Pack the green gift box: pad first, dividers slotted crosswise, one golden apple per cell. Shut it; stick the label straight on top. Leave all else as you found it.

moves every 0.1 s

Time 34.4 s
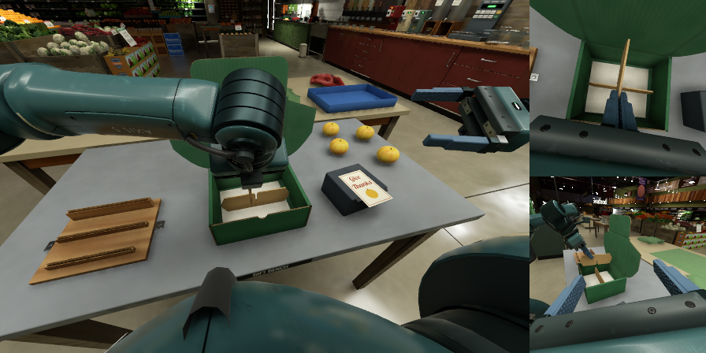C543 R572538333404507525522472593110e617587266 L494568323489584554598501518002e425521298 E487543

L513507507504495499500
hold
L500501500
hold
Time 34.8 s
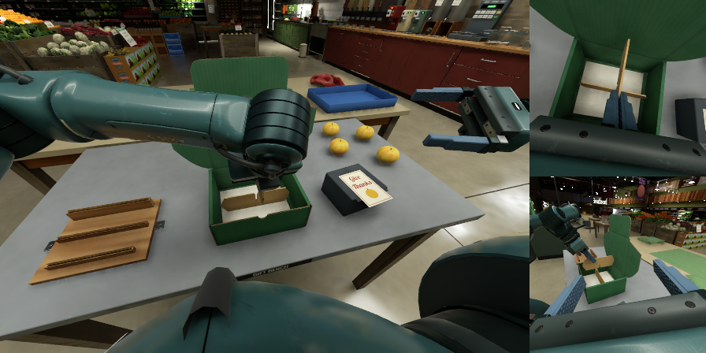C543 R572538333404507525522472593110e617587266 L498570325487582556597500522002e429521299 E487543

L500500500
L500501500
L500505500
L500510500
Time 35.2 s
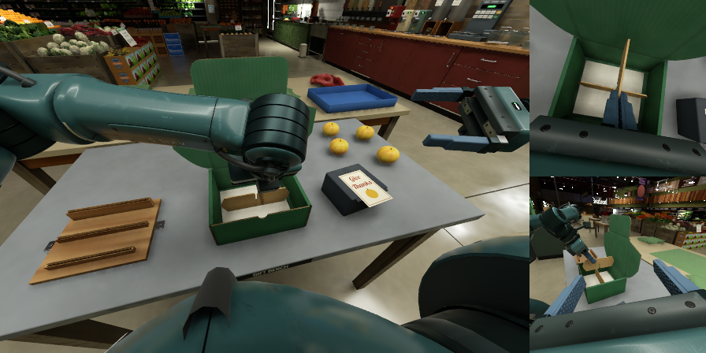C543 R572538333404507525522472593110e617587266 L498572325487582556597500522002e429522299 E487543

L499516501
L499519501
L500519500
L500517499
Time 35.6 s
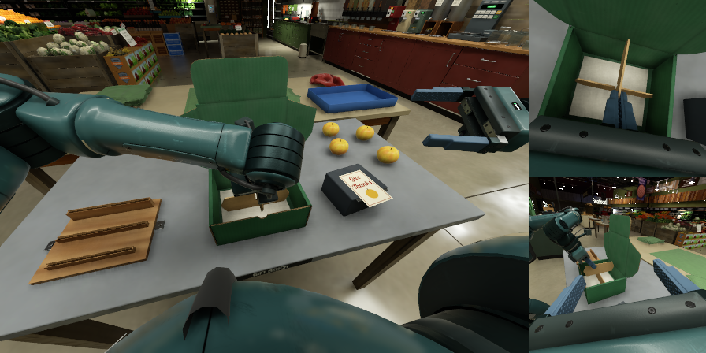C543 R572538333404507525522472593110e617587266 L497579325487582556597500522002e429526300 E487543

L500515500
L500515500e502504501
L500517500
L500519500
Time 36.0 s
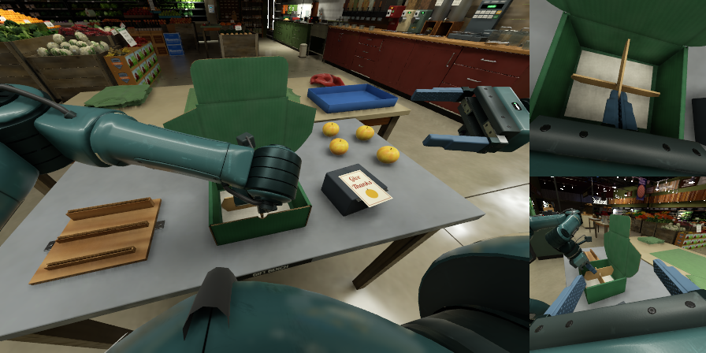C543 R572538333404507525522472593110e617587266 L497586325487582556597500522002e430528301 E487543

L500522500
L500520500
L500515500
L500510500
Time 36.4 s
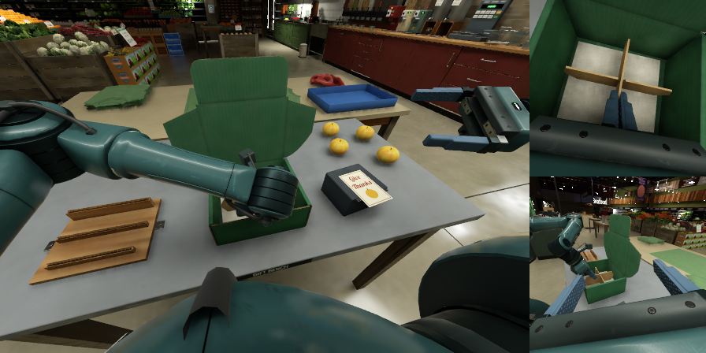C543 R572538333404507525522472593110e617587266 L497594325487582556598500522002e431533302 E487543

L500505500
L500504500
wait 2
L500504500500500500524
hold
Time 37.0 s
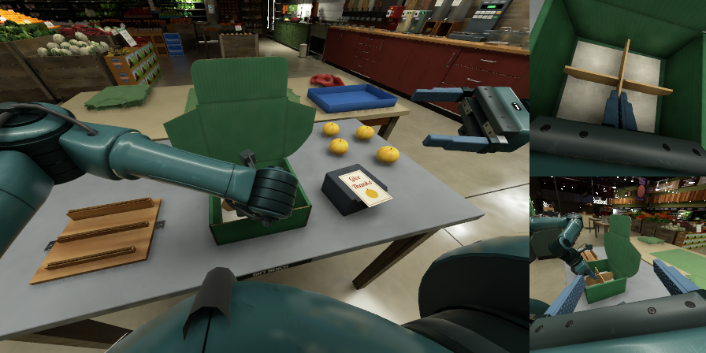C543 R572538333404507525522472593110e617587266 L497594325488582556598500522002e431533302 E487543

hold
hold
hold
hold
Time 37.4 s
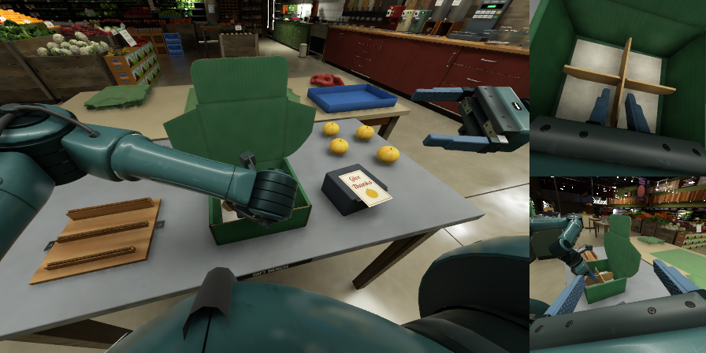C543 R572538333404507525522472593110e617587266 L497595325488582556598500522026e431534302 E487543

L500498500
L500494500
R501501502499501500486 L500487500
R503504507498504500500 L500479500
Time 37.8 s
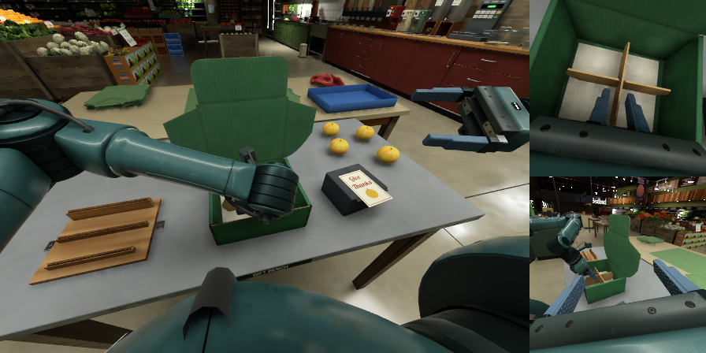C543 R572539334404507527524472593110e617587266 L498591325488582556598500522026e430532302 E487543

R505508514497508500500 L498472500500501500518
R508512521495512500500 L493467500500503500500
R510515526494515500500 L487469500501507500500
R511516529493517499500 L479475500503512499500
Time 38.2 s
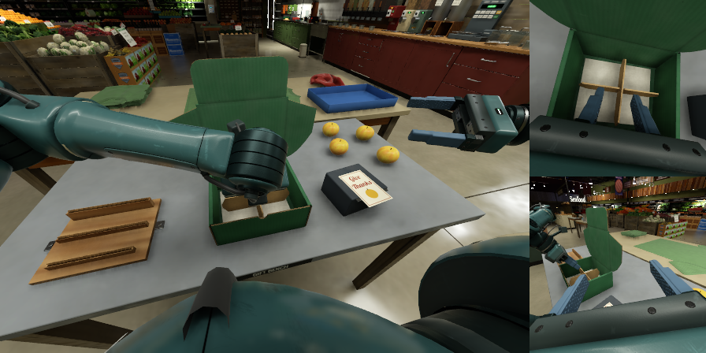C543 R576544343411510544541479589096e617588264 L493578325492581558599499514044e424526299 E487543

R512517530493518499500 L472480500503515499500
R512517530493518500500 L469482499503517499500e447494475
R513518530492518500500 L468484499504517499500e446497469
R513517529492518500500 L468484499504517499500
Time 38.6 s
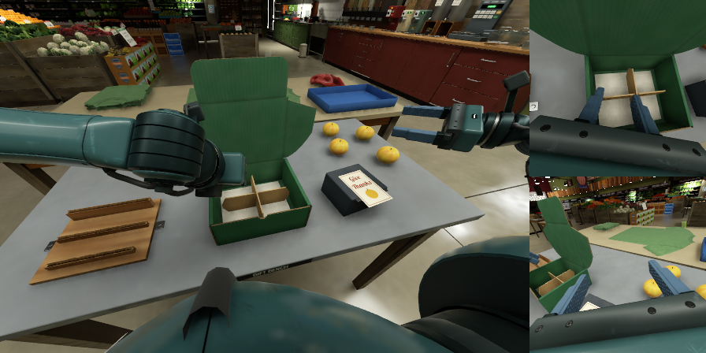C543 R581552356425517564563489577096e617588261 L480571325509578562599497489044e402523288 E487543

R513517529493518499500 L468485498503518499500
R513517529493518499500 L468485498503518499500
R513518529493517500500 L467485498504518499500
R514518528493517500500 L467485498503518499500
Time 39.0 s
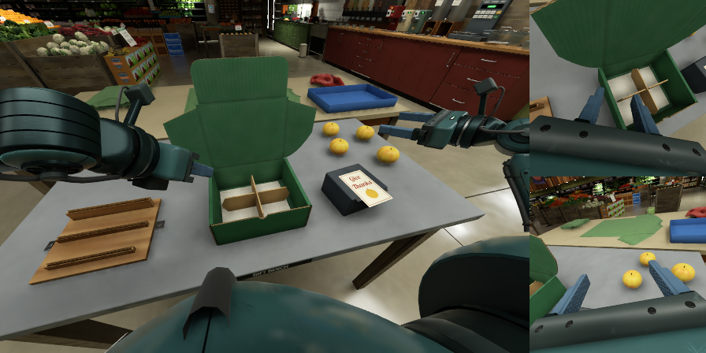C543 R587560369444525579581496559096e620585261 L466564324528574561592496462044e381528269 E487543

R514518528493518500500 L467484498503517499500
R514517528492518499500 L468484498504518499500
R514518527492518499500 L468485497504518500500
R514518527493518500500 L467485497503518500500
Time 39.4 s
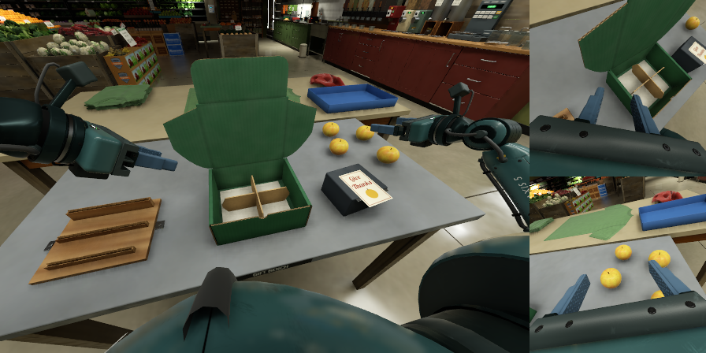C543 R593568381467535588594500535096e624578264 L451557323544571555579498439044e370533248 E487543

R514518527493518500500 L469484497503518499500
R514518527492518500500e499490522 L471485497504517499500
R515518526492518500500 L475488497503514499500
R516518525493518500500 L483492498502510500500
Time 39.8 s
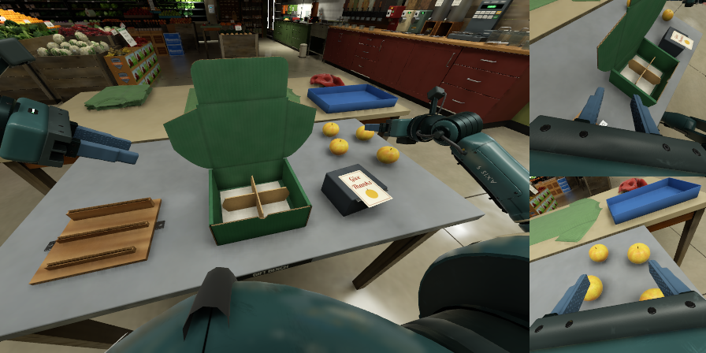C543 R599576393491545589600503509096e623573273 L439551322557567547564499423044e367537237 E487543

R516518525493518500500 L491496499501506500500
R515519525492518500500
R514518524493517500500
R513517522493517500500
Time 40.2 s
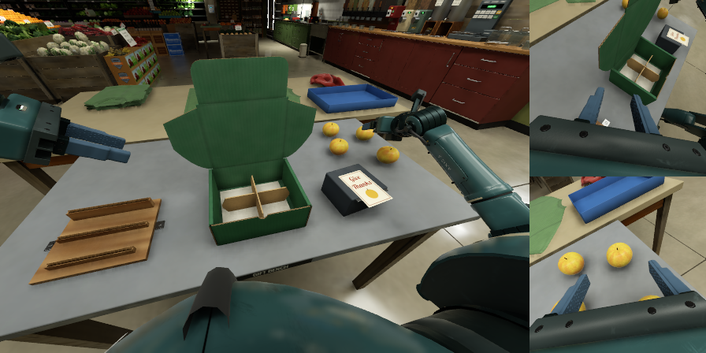C543 R606584404513554583598502483096e615576287 L438550322559567545561500421044e367537236 E487543

R510514518494514499500
R506509513496509499500
R504505507498505500500
hold
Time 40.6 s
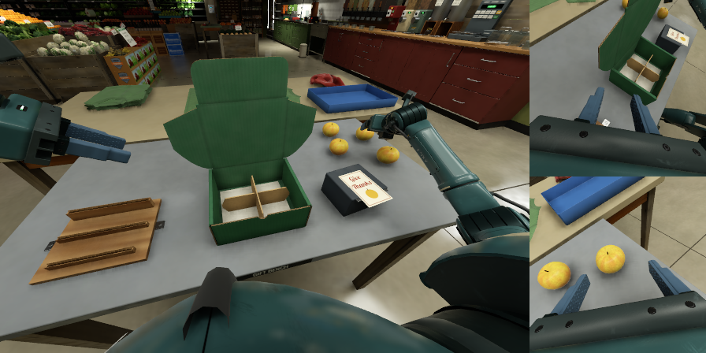C543 R608587409524559577596500470096e608578296 L438550322559567545561500421044e367537236 E487543

R500501500500501500500
R500500500
hold
R499502502
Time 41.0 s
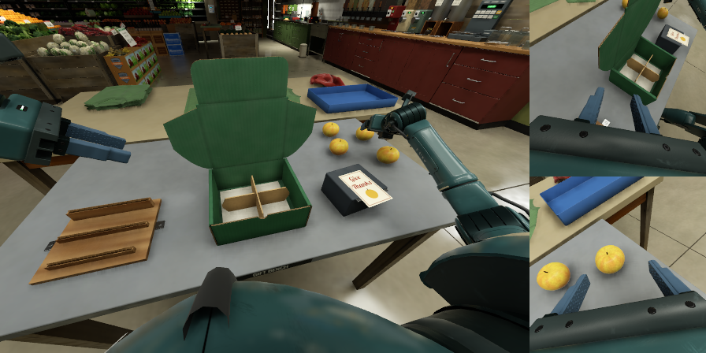C543 R608587409524559577595500470096e608578296 L438550322559567545561500421044e367537236 E487543

R498505506
R497511513
R496517520
R497519525
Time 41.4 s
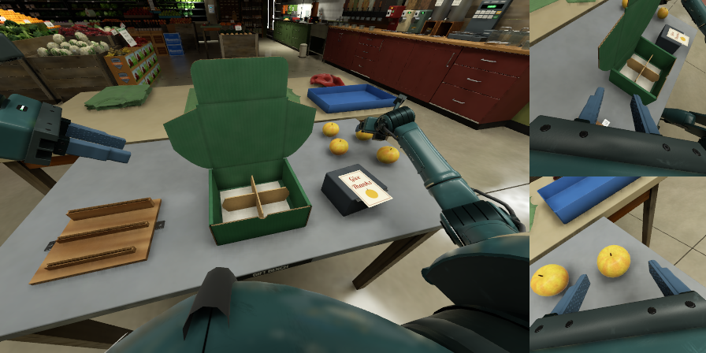C543 R607592414524559577595500470096e604579300 L438550322559567545561500421044e367537236 E487543

R499520526e483496519
R502518523500500500495e487492517
R504515519e489491514
R504511514e492491511
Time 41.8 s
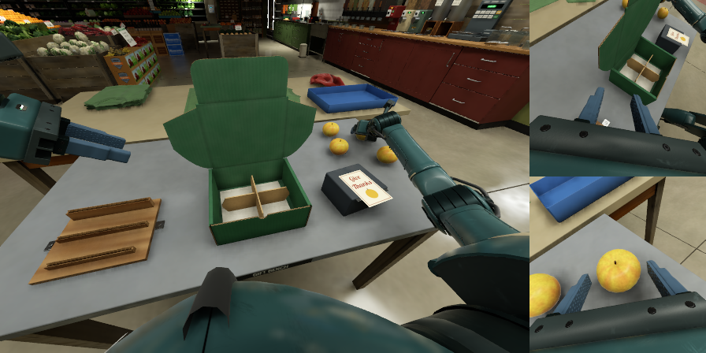C543 R607600425524559577595500470091e597576307 L438550322559567545561500421044e367537236 E487543

R503507509500500500495e495493507
R502503504e499495504
hold
hold
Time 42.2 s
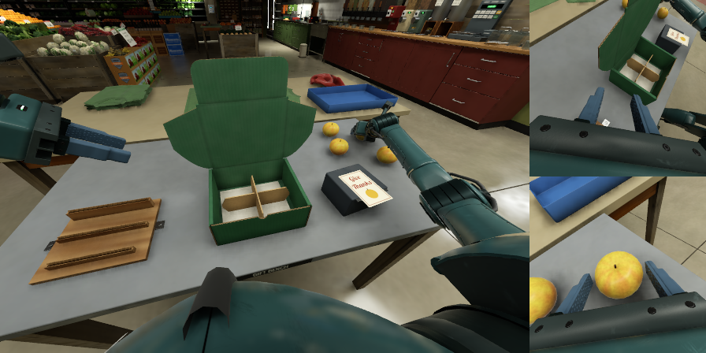C543 R608601427524559577595500470086e596574309 L438550322559567545561500421044e367537236 E487543

R500500500
hold
R500500500500500500495
hold
R500500500500500500495
hold
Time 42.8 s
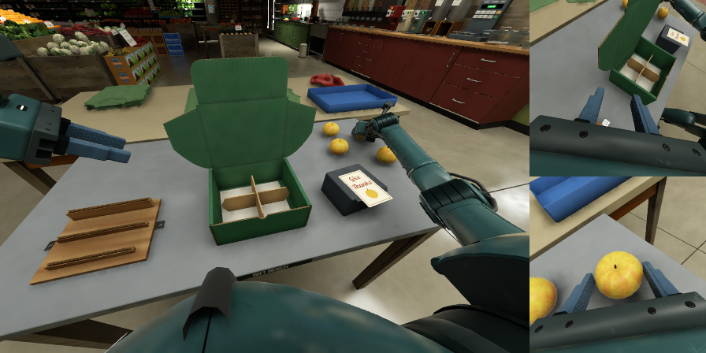C543 R608601427524559577595500470078e596574309 L438550322559567545561500421044e367537236 E487543

R500500500500500500495
hold
R500500500500500500495
hold
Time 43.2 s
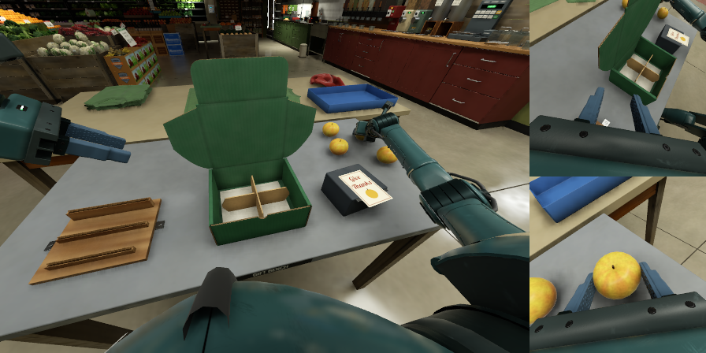C543 R608601427524559577595500470068e596574309 L438550322559567545561500421044e367537236 E487543

R500500500500500500495
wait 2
R500500500500500500505
R500498500
R500493499
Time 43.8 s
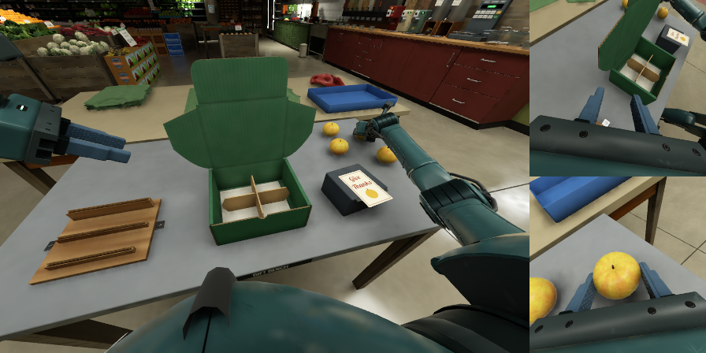C543 R608601427524559577595500470067e596574309 L438550322559567545561500421044e367537236 E487543

R497485493
R493479485501499500500
R487478476500498499500
R482479467500498498500
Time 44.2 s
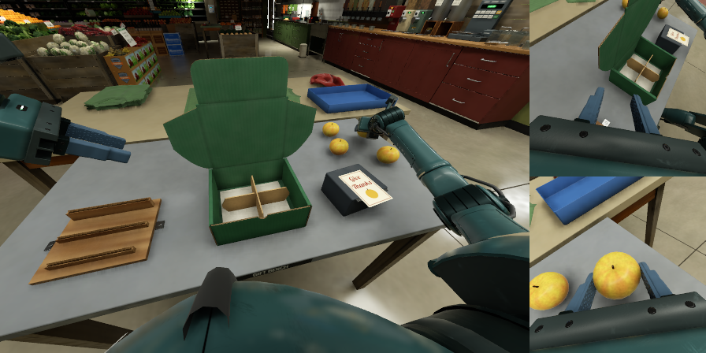C543 R605594421524559577596499471067e602574304 L438550322559567545561500421044e367537236 E487543

R478480461500498498500
R476482458500498497500
R476483456500498497500
R476483456500498498500
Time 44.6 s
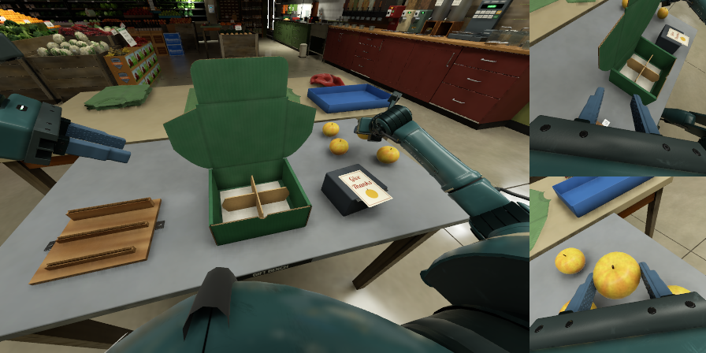C543 R595586402524557578596495474067e613574293 L438550322559567545561500421044e367537236 E487543

R475483457499497498500
R474483458499497498500
R471484460498497497500
R466486463496496497500
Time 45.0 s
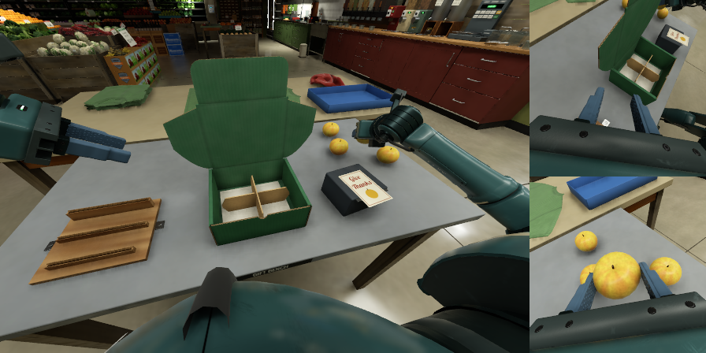C543 R584579384522558579597491478067e619569287 L438550322559567545561500421044e367537236 E487543

R462488466494494497500
R459488468492493497500
R456488470491493497500e483502525
R455489471491493497500e484492528
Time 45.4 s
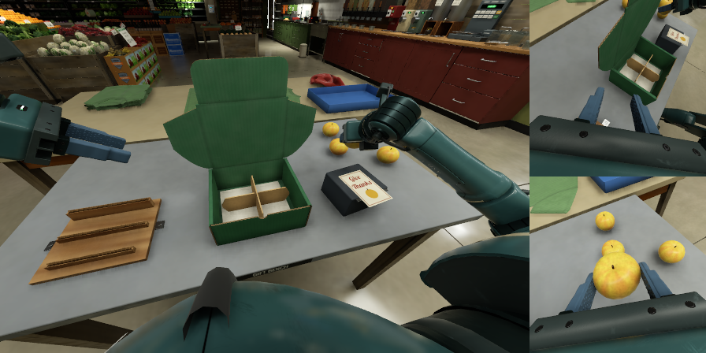C543 R569574371519564575598486488067e614570294 L438550322559567545561500421044e367537236 E487543

R456489470491493497500e483484530
R456488470491493497500e480480532
R457488471492493497500e476478532
R458488472492493497500e478469530
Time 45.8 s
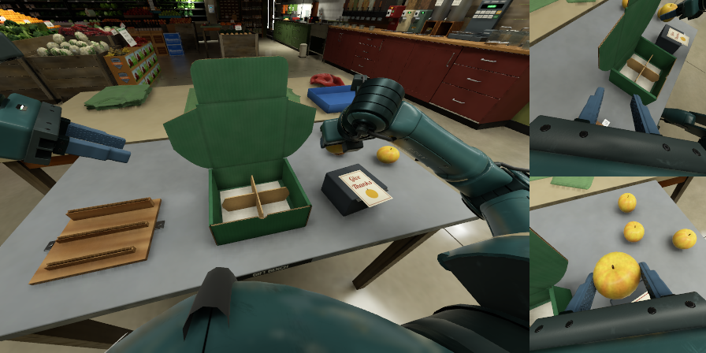C543 R548569357514573567598479501067e606562307 L438550322559567545561500421044e367537236 E487543

R458490472492493497500e479458528
R457492472492492497500e475456526
R455495472493491498500e471460523 Le500497498
R453500473494490499500e469465519 Le500494498
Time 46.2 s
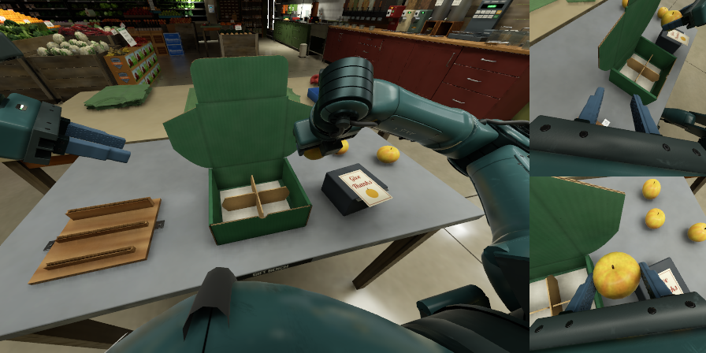C543 R530565344511579560596476515067e595544318 L438550322559567545561500421044e367536236 E487543

R452505473494489500500e466467516
R451508474495488501500e466469513
R451509475495487501500e465470510
R452509474495487501500e461470507
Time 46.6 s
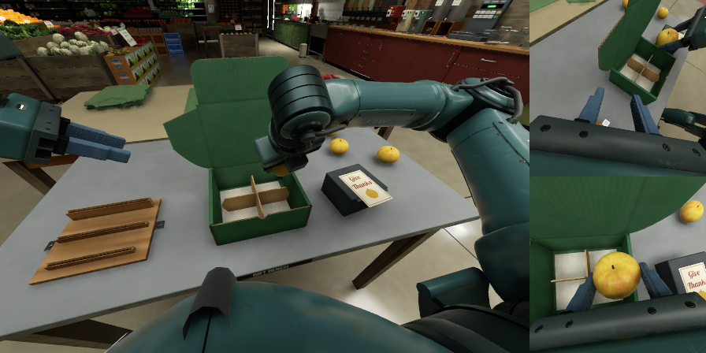C543 R509569333501584555591477534067e580531324 L438550322559567545561500421044e367536235 E487543

R453510475496488500500e460481508
R455509476496488500500e459492507
R461508479496490501500
R472505485497493501500
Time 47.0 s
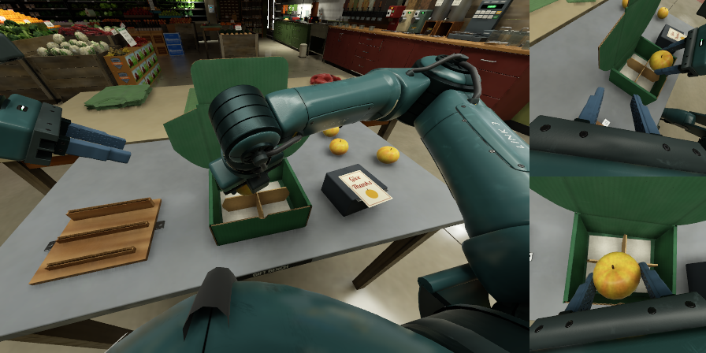C543 R490573323492587549584480550067e563526327 L438550322559567545561500421044e367536235 E487543

R483503491499495501500
R493501496
hold
hold
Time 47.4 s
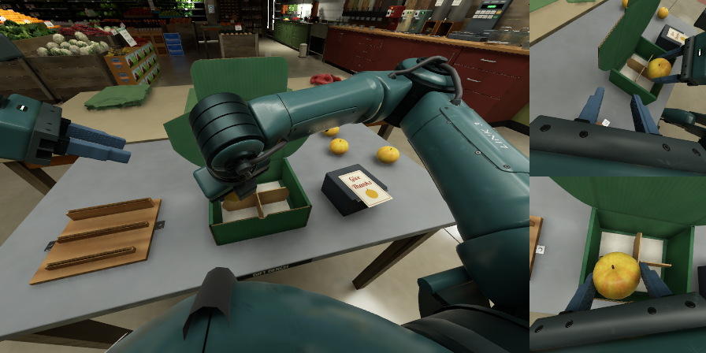C543 R485574320489587548582481554067e559527327 L438550322559567545561500421044e367536235 E487543

R499501506
R497504512
R494507521500499500500
R492510529
